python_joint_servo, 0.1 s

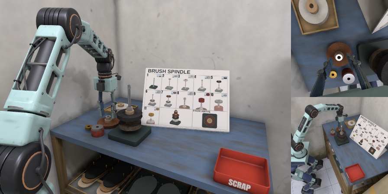R joints -40 35 2 80 -2 65 17, 455 377 63, 1 0 -100, 44 -90 0, 54. Torso joints 238. Base. Camera 22 -424 443, 61 72 -31, 76 -65 0
arm.servo_j([-0.702, 0.609, 0.040, 1.395, -0.031, 1.133, 0.292])
arm.gripper.move(0.054)
torso.move(0.238)
base.move(0.000, 0.000, 0.000)

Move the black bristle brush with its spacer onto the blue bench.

arm.servo_j([-0.694, 0.514, 0.043, 1.446, -0.028, 1.178, 0.286])
